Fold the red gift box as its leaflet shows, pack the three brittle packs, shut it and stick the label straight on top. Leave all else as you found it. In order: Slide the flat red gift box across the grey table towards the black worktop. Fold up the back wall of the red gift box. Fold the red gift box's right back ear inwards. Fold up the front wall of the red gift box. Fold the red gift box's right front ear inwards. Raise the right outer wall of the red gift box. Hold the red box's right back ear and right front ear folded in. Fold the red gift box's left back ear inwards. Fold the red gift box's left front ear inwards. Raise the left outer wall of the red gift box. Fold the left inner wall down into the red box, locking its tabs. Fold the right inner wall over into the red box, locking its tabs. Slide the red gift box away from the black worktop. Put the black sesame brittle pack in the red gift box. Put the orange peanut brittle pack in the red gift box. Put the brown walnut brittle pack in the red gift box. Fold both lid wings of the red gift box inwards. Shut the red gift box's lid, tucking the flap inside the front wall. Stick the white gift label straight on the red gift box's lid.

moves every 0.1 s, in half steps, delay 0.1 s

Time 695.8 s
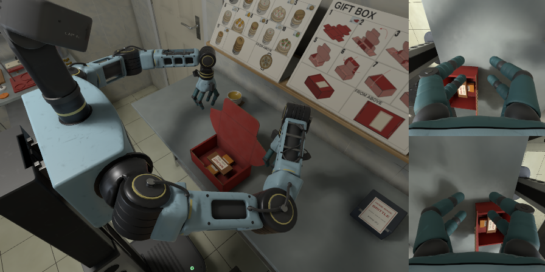C548 R550676374491599493420488442039t519472631i519528631m481528631r481472631e524627308 L487676461490599493580513559040t518528631i519472631m481472631r481528631e416617457

hold
R498500498
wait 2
R483498517t500503499i500496499m500496499r500504499 L511498479500498500500t500498500i500503500m500503500r500497500
R470498536t500510497i500484496m500484496r500515496 L527498457500496500500t500490497i500515496m500514496r500485496
R459498552t500503499i500494499m500494499r500505499 L537498442502494500500t500497499i500504499m500504499r500496499
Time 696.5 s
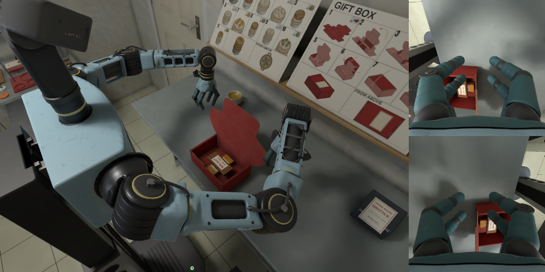C548 R550676375491599493420488442038t519473631i519527631m481527631r481473631e524627309 L487676460490599493580512559039t518528631i519473631m481473631r481528631e416617456

R457500556t500511497i500484495m500484495r500516495 L540498440502494500500t500489498i500516496m500515496r500485496
R457500556500502500500t500500501i500499501m500499501r500501501 L540498440500494500500t500503502i500497502m500497502r500503502
R459498552t500497502i500506502m500506502r500495502 L537496442500494500500t500496500i500507499m500507499r500493499e543496476
R470498534r500491503 L525496457t500504501i500492502m500493502r500507502
R483498517 L511498479
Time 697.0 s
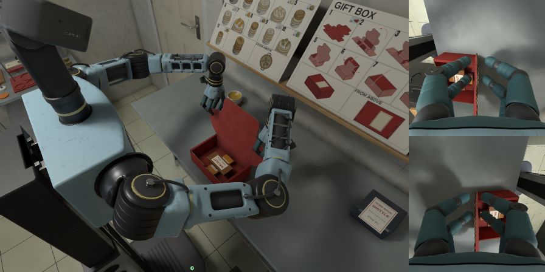C548 R541676386490599492419488442021t519480630i519516629m481516629r481483629e521627318 L496676447490599493577513562022t518521631i519483630m481483629r481517630e425618452

hold
Lm500497501r500503501
R498498498 L498498498
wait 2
L496498498
R498496496
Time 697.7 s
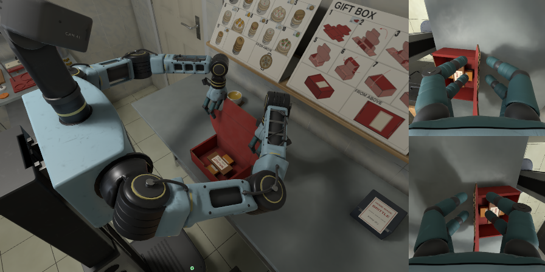C548 R539676389490599492419488442030t519477631i519522631m481522631r481477631e521627320 L498676445490599493577512563030t518523631i519477631m481477631r481523631e426617451

L496498498
hold
hold
Rt500505500i500496500m500496500r500504500 Lt500496500i500504500m500505500r500495500
hold
Rt500505500i500496500m500496500r500504500 Lt500496500i500505500m500505500r500495500
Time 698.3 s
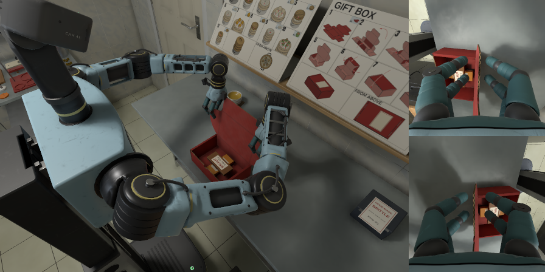C548 R539675389490599492419488442026t519479631i519521631m481521631r481479631e521627320 L498676445490599493577512563026t518521631i519479631m481479631r481521631e426617451

Rt500505500i500496500m500496500r500504500 Lt500496500i500504500m500505500r500495500
Rt500505500i500496500m500496500r500504500 Lt500496500i500504500m500505500r500495500
Rt500505500i500496500m500496500r500504500 Lt500496500i500504500m500505500r500495500
Rt500505500i500496500m500496500r500504500 Lt500496500i500504500m500505500r500495500
Rt500505500i500496500m500496500r500504500 Lt500496500i500504500m500505500r500495500
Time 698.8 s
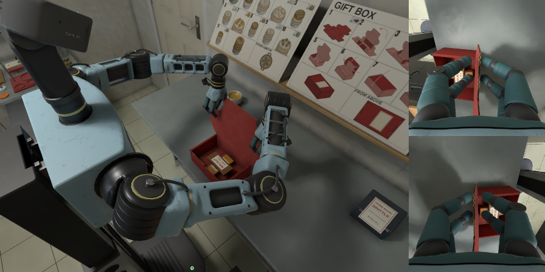C548 R539675389490599492419488442012t519487631i519515631m481515631r481485631e521627320 L498676445490599493577512563014t518515631i519485631m481486631r481514631e426617451

Rt500505500i500496500m500496500r500504500 Lt500496500i500504500m500505500r500495500
Rt500505500i500496500m500496500r500504500 Lt500496500i500504500m500505500r500495500
Rt500501500i500496500m500496500r500504500 Lt500496500i500504500m500505500r500495500
Rt500499499i500496500m500496500r500504500 Lt500496500i500504500m500500499r500495500
Ri500496500m500496500r500504500 Lt500501500i500504500m500499499r500500499
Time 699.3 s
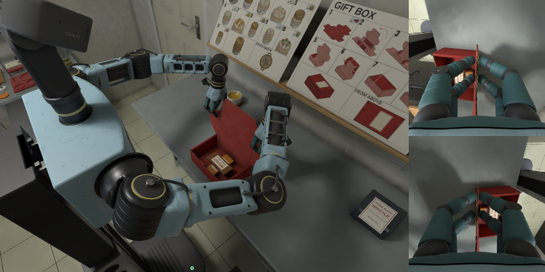C548 R539675389491599492419488442002t519492631i519510631m481509631r481490631e521627320 L498675445490599493577512563003t518509631i519490631m481491632r481508632e426617451

Rt500499500i500501500m500496500r500504500 Li500505500r500500499
Rt500503499i500498499m500498499r500503499 Lt500497499i500504499m500507498r500494498
Rt500506498i500493496m500493496r500507496 Lt500492497i500507496m500512496r500488495
R496500498t500509497i500488495m500488494r500512494 Lt500490496i500511494m500515494r500485493
Rt500508497i500488495m500488494r500512494
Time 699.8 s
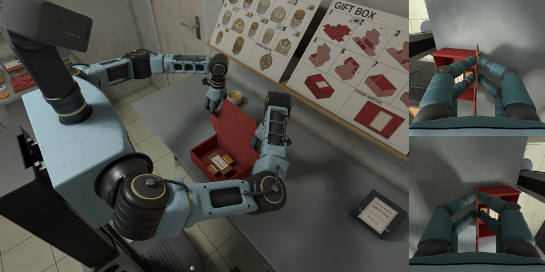C548 R539676389490599492419488442000t519492630i519508630m481507631r481492631e521627320 L498676445490599493577512563000t518508631i519493631m481491631r481506631e426617451

R496498498500502500500t500507497 L496498498500496500500
R492498496500516500500 L494496496502484500500
R488498495498530498500 L490496491504468502500
R484496493496542498500 L489496487506458502500
R484496493496546498500 L487496485506452502500
R482496491496546496500 L485496481506452500500
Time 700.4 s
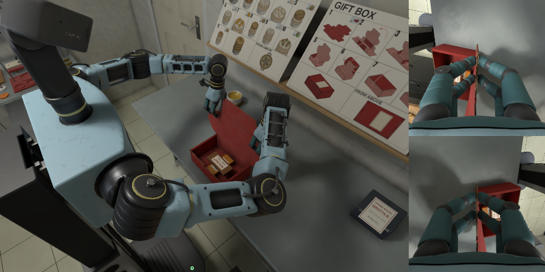C548 R538675388490599493412488454000t519493631i519507630m481507630r481493630e521628319 L497675444490599493566512574000t518508630i519493631m481492631r481506631e425618452

R478498491498546494500 L483496479506452498500
R477498491500546492500 L481498475506452496500
R473498490502546492500 L481498475506452494500
R473498490502546492500e497512480 L484498473508452494500
R473498490502546492500 L486498473508452494500
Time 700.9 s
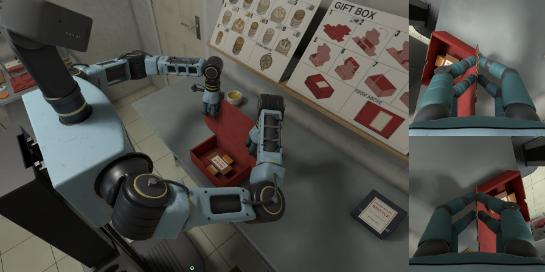C548 R534675386493600495401492487000t519492631i519506630m481507631r481493630e520632315 L493675440494600495536507593000t518508631i519493630m481492631r481506631e420620454

R472500492504546492500 L486500473506452492500
R472500494504546492500 L488500473506454492500
R472500494506546492500t500508496i500490495r500510495 L488502471505454490500
R474502496506546492500 L490502473505454490500
R474502496508546492500 L490504473505454488500
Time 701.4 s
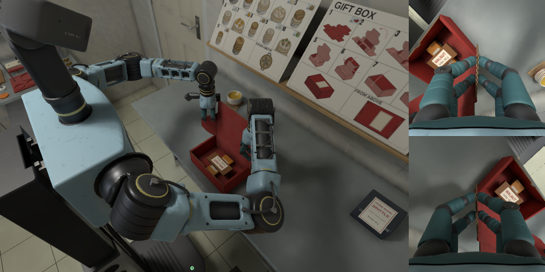C548 R529675385498600499402499521000t519492631i519506630m481507631r481493630e519635311 L491675435500600500501500600000t518508630i519493630m481492631r481506631e416622455

R474502498508544492500 L492504473505454488500
R476502499509544490500 L492504473505454488500
R476502499509544490500 L492506473505454486500e492508500
R476504501510546493500 L494508474503454486500
R476504501512544493500 L494508474503454484500
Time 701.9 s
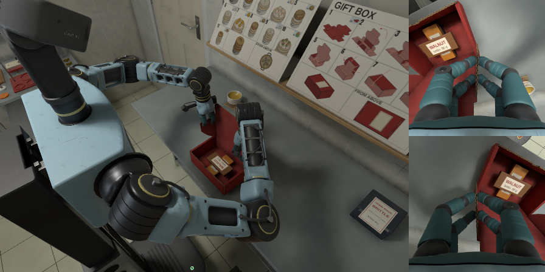C548 R524676384506600504415503552000t519492630i519506630m481507630r481493630e516639308 L489676430508600506466497594000t518507630i519493630m481492631r481507631e413625455

R476504501512544493500 L494510474503456482500
R476504501514544493500 L492512473505458480500
R476506501517542491500 L486518473509466475500
R474508498517540489500 L478524471516476469500
R473514490521530481500 L472532470522486463500i500509496m500514494r500485493
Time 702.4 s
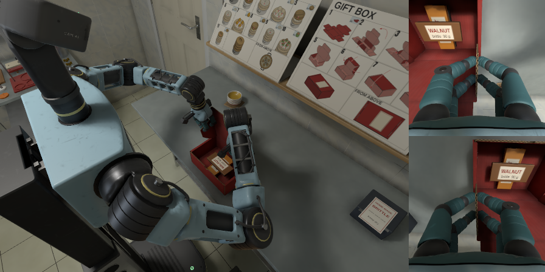C548 R519678385514598511437500578000t519492630i519506630m481507630r481493630e513644305 L488678426518597514437501578000t518507630i519493630m481493631r481507631e410628454

R469520484523520475500 L468538470526496461500
R467526478526510469500 L465542474528502462500
R467530476526502465500 L467544476530508466500
R469532476524498463500m500489495r500509496 L471546482532514470500
R473532476522494463500 L475542487533518476500
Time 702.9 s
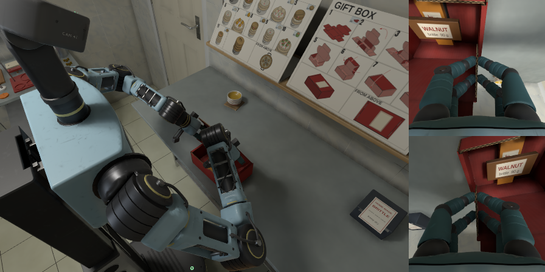C548 R513683382535590525449496586000t519492630i519506630m481508630r481493630e508649295 L482684421543584532435504576000t518507630i519493630m481493631r481506631e401633454

R477532477516488463500 L482532491525516485500
R481530479510482465500 Lt500494498m500514493
R487520485505486476500
R492510492503492488500 Li500512494
hold
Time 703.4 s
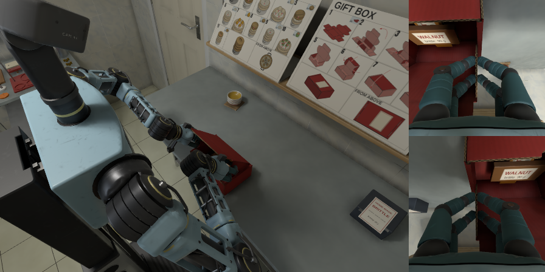C548 R509689378554574539441501581000t519492630i519506630m481507630r481492631e505650284 L479689419555573540442499581000t518507630i519492631m481493631r481507631e398636452

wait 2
Rt500504499i500495498m500495498r500506498
Rt500500499i500499500m500500499r500499500
Rt500498500i500502500m500502500r500498500
Rt500496500i500504500m500504500r500496500
Rt500490500i500512500m500511500r500490499 Li500511495m500515492
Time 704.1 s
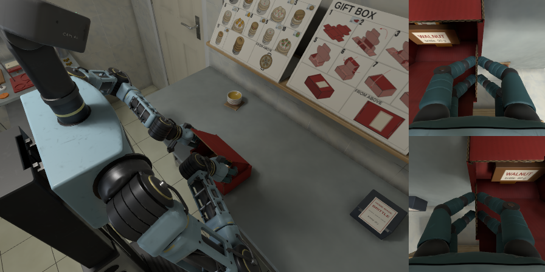C548 R509689378555573540440501580001t519490630i519507630m481508630r481490631e505649284 L479689419555573540442499581000t518507630i519493630m481493631r481507631e398636452

Rt500489500r500490499
Rt500493500m500508500r500493500
Ri500504501
Rt500500501
hold
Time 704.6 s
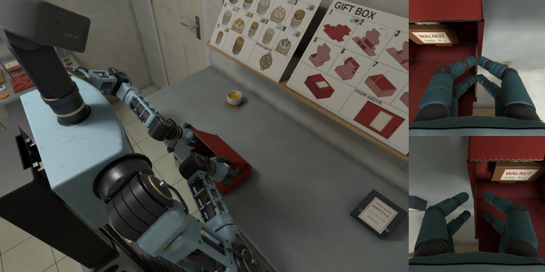C548 R509689378555573540440501580024t519479631i519519631m481519631r481480631e505649284 L479689419555573540442499581000t518507630i519493630m481493631r481506631e398636452

R490492495t500501500
R479478485
R471466474
R474464462498500502500
R489472453496502506500
R513488441491502512500
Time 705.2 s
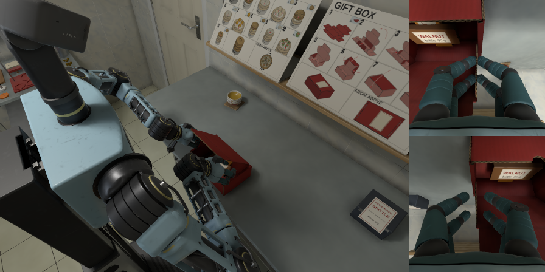C548 R505685374555573540440501580024t519480631i519520631m481520631r481480631e504649281 L479689419555573540442499581000t518507630i519492630m481493631r481506631e398636452

R532498434489502515500 Li500510496r500484492
R544502430487502519500
R551494445480502527500
R558476469472502538500
R562458498463502548500
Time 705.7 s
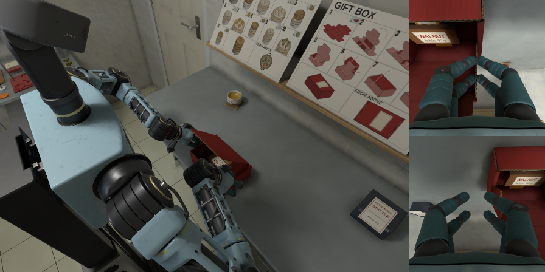C548 R511684360545583533441500580024t519480631i519520631m481520631r481480631e508638269 L479689419555573540442499581000t518507630i519492631m481493631r481506631e398636452

R561446520461502556500 L498502502
R552444541459500558500
R538448562461500558500e546498641
R513458585465498552500e543482657
R488474605472498540500e535464656
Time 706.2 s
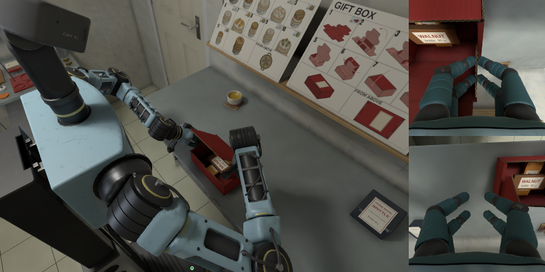C548 R523675364509599506441500581024t519480631i519520631m481520631r481480631e518635285 L479689419555573540442499581000t518507630i519492631m481493631r481506631e398636452

R467488616478498529500e523450652
R459498620481500523500e508446647
R455504616485500519500e486460639
R454512609487502517500e466476630
R453520593493500512500
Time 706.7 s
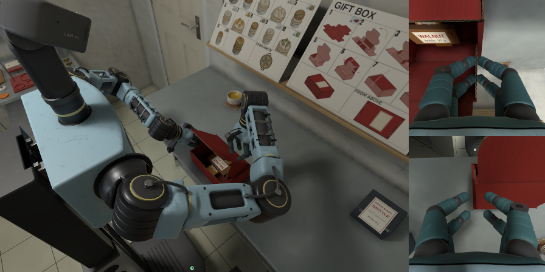C548 R518672388483598487441501581024t519480631i519520631m481520631r481480631e522626319 L479689419555573540442499581000t518507630i519492631m481492631r481506631e398636452

R454530575496500508500
R457536558
R457542550
R464536536
R477522521502500500500
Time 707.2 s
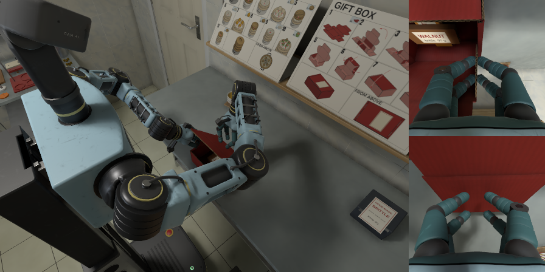C548 R508678404476595482441501580024t519480631i519520631m481520631r481480631e513625338 L479689419555573540442499581000t518507630i519492631m481492631r481506631e398636452

hold
R498502500
hold
Lt500495498m500517491
Lt500498499i500505498m500509496r500492496
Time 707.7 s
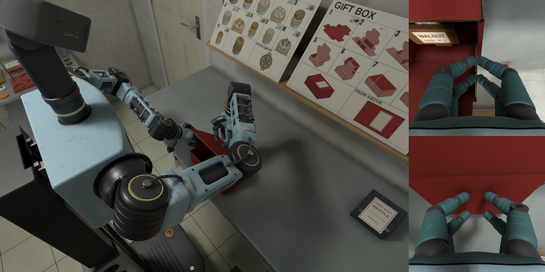C548 R505681407476596483441500580024t519480631i519520631m481520631r481480631e510626340 L479689419555573540442499581000t518507631i519492631m481492631r481506631e398636452

Lt500499500i500499500m500499500r500499500
Lt500502500i500498500m500498500r500502500
Lt500504500i500496500m500496500r500504500
Lt500511500i500490500m500490500r500513500
Lt500511501i500488500m500489500r500513500
Li500493500m500493500r500509500
Lt500503500
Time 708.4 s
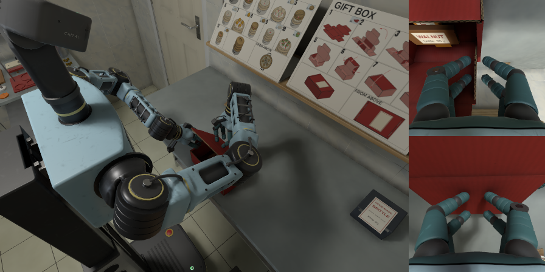C548 R505681407476596483441500580024t519480631i519520631m481520631r481480631e510626340 L479689419555573540442499581021t518518631i519481631m481481631r481518631e397636452

hold
Rt500499501
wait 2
Rt500499500 L492492492
L479478483
L465466480
L457464485500500502500
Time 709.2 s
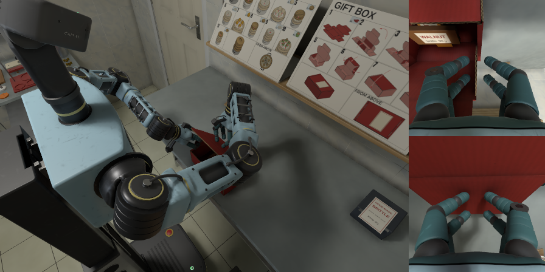C548 R505681407476596482441500580024t519480631i519520631m481520631r481480631e510626340 L477687418555573540442499581024t518520631i519480631m481480631r481520631e397636452

L452474505496498506500
L448488529491498510500e449460523
R498508496502500498500 L447500549487496513500e434446528
R498522496504500494500t500498500 L448504561485494515500
R498536496504502492500 L462504562479486513500
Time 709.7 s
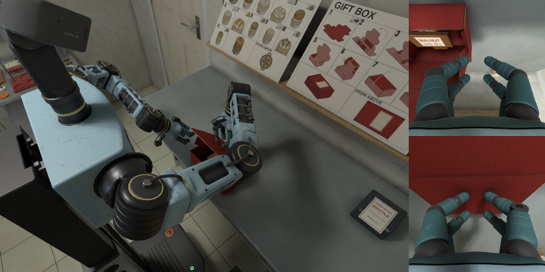C548 R505681407477596483441500580024t519480631i519520631m481520631r481480631e510626340 L466684422550579536441500581024t518520631i519480631m481480631r481520631e388630456

R498544496507502490500 L485502559469472510500
R500546496509500488500 L509500553464460506500
R500546496511500487500t500500501i500501500 L525496548460454504500
R500538496509500488500 L534494542460452502500
R498524496506500492500 L534494538460450502500
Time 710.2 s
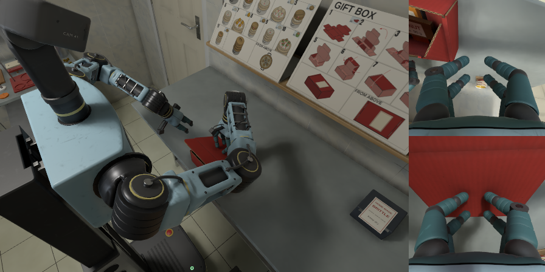C548 R505690407484598488441500581025t519479631i519520631m481520631r481480631e510630338 L465685435538589526423514562024t518520631i519480631m481480631r481520631e380622459

R498498496500500500500 L534494538460450500500
R500468498496500508500 L534494538460450500500
R500444500491500514500 L534496540460452500500
R498434498489500517500 L534496540460452500500
R498424496489500515500t500501499 L534496540460452500500
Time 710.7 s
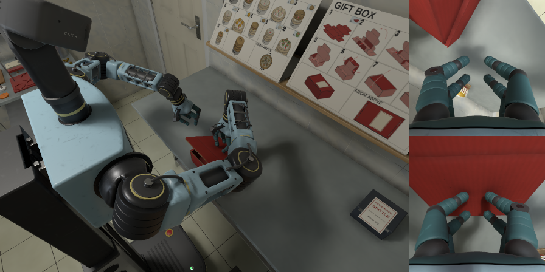C548 R505686407481597486441500581025t518479632i519520631m481520631r481480631e510629338 L472684443530595510407527523024t518520631i519480631m481480631r481520631e383621460

R496412494489500515500 L534496540460450500500
R492398492491500514500e513448517 L538498532464446502500
R487390489491500512500e519434513 L547506521469438508500
R481388483491500510500e528418502 L555510513473430512500
R473392474491500510500e528418496 L560514507475426517500e581520489
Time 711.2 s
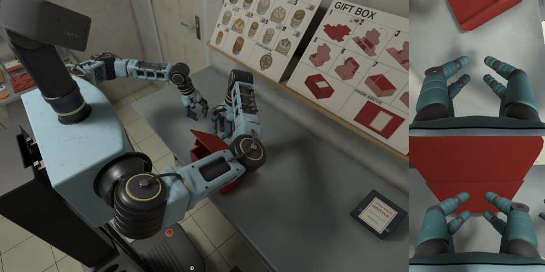C548 R503666406472594479441500581024t518480631i519520631m481520631r481480631e513620341 L481684451526596495406524476024t518520631i519480631m481480631r481520631e389623459

R458410464494500508500e531428482 L560514505477424517500e581516485
R441436452496500506500e530444472 L558514505477424519500
R425464444e530454462 L558514505477424517500
R417486437498500504500e526476459 L558516503477424517500
R431500446e518492471 L560518497479424517500
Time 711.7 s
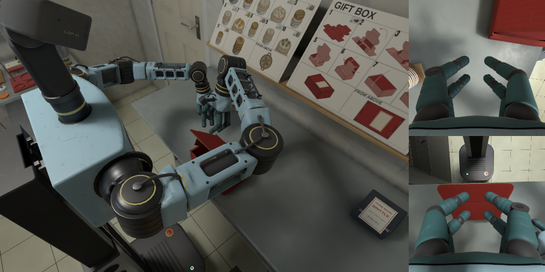C548 R492651398469592477441500581024t518480631i519520631m481520631r481480631e520606336 L494688453518598488434503425024t518520631i519480631m481480631r481520631e406627456

R458502466 L561518489479424517500
L562520476483422517500
L563524458487422515500
L562526437491424516500
L559528419493426514500
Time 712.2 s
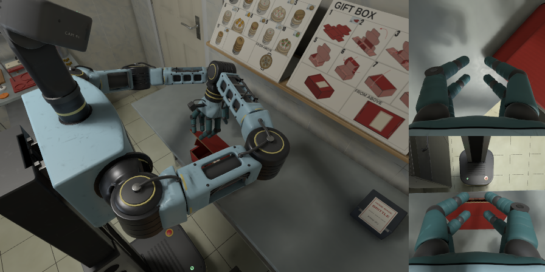C548 R485651393468592476441500581024t518480631i519520631m481520631r481480631e522605332 L507693448513597482487483402024t518520631i519480631m481480631r481520631e423629448

L557530411497430514500
L557530407499430514500
L558530405499432514500
L558528405497432514500
L545522422499444510500
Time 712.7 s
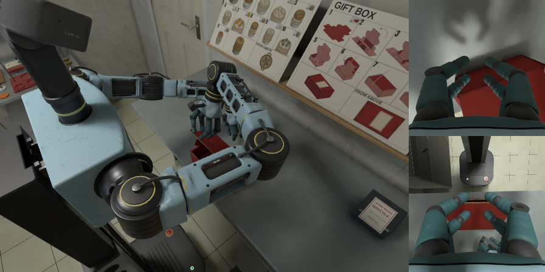C548 R485651392467591476441500581024t518480631i519520631m481520631r481480631e522605332 L520700429511598484541481411024t518520631i519480631m481480631r481520631e437631434

L525512451500466506500
hold
hold
R496500500
hold
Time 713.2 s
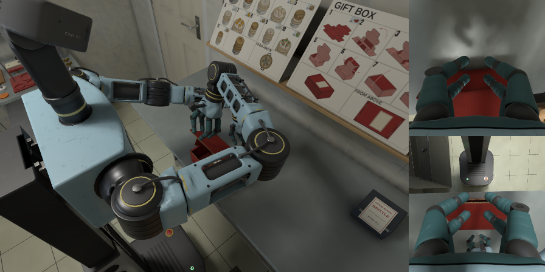C548 R485651392467591476441500581024t518480631i519520631m481520631r481480631e522605332 L525702422510598486558483421024t518520631i519480631m481480631r481520631e445630423

hold
R479508485498500504500t500493500i500506500m500507500r500493500 L490522493t500506500i500494500m500494500r500505500
R462516472494500508500t500489500i500510500m500511500r500489500 L483544487t500508500i500492500m500492500r500508500
R446524461491500512500 L475546483t500507500
R446526461491500512500 L473530482e479520513
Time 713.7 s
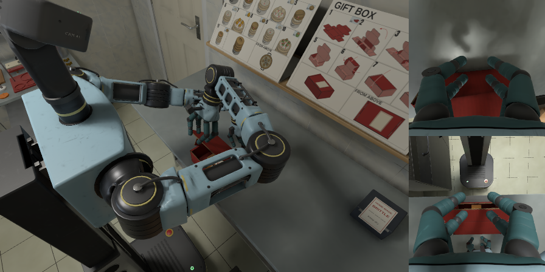C548 R482653390465590474441500581039t518472631i519527631m481527631r481473631e522606331 L524707421510598486558483421035t518526631i519475631m481474632r481525632e445632422

R460532470491500512500r500498500 L479514487
R477536485493500510500
R496538498494500508500
R508536506496500506500
R514532509498500504500
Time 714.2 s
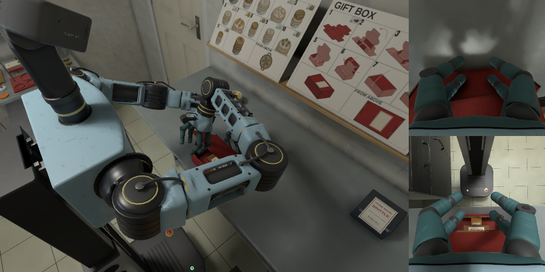C548 R475660385458586469441500581045t518469631i519530631m481530631r481470631e522612329 L521710419510598486558483420040t518528631i519472631m481472631r481528632e442635425

R512530507
R506528504
R502528502
R498528498
R496530496502500496500
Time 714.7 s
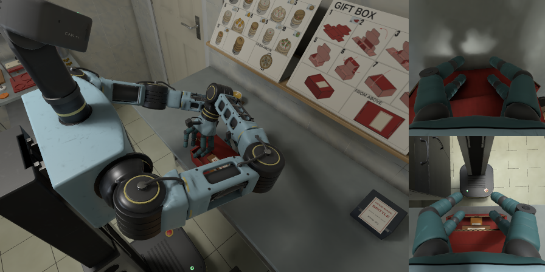C548 R477667387457585469441500581045t518469631i519530631m481531631r481470631e521615330 L521710419510598486558483420040t518528631i519472631m481472631r481528632e442635425

R494534496m500500501e498508498
R494538496504502494500e500506498
R496544496504502492500 L498498498500500500500r500500499
R498550498505502490500 Lm500500499
R502554500507502490500
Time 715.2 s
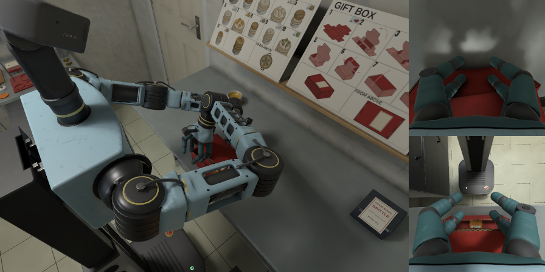C548 R475674385461588472441500580045t518469631i519530631m481531631r481469631e521617329 L521710419510598486558483421040t518528631i519472631m481472631r481528631e442634424

R502554500509500488500 L496498498
R502552500511500485500
R506552502511500483500m500499500
R510550507513502481500
R515548511513502481500
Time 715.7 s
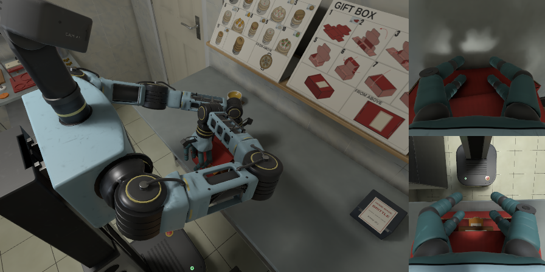C548 R477686386471593478441500580045t518469631i519530631m481531631r481469631e520620328 L521710419510598486558483421040t518528631i519472631m481472631r481528631e442635425

R519544513513500481500
R525542517515500481500
R527538518517500477500 Lm500499501r500501501
R527538518519500475500
R521538513520500473500m500499499e498498504
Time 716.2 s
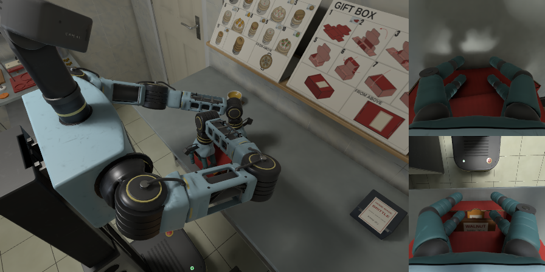C548 R482695390485598489441500581045t518469631i519530631m481531631r481470631e520622328 L521710419510598486558483421040t518528631i519472631m481472631r481528631e442635425

R513538511520500473500 Lr500501500
R506536504515502477500
R500532500511500485500
R498522498506500492500
R498510500504500496500
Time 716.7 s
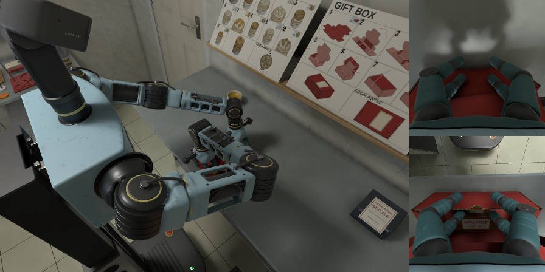C548 R485703392502600501441500581045t518469631i519530631m481530631r481470631e519623329 L521710419510598486558483421040t518528631i519472631m481472632r481528631e442634424

hold
Rm500500501 Lm500500499
R498500498
L496494500
L504468502
L508438506
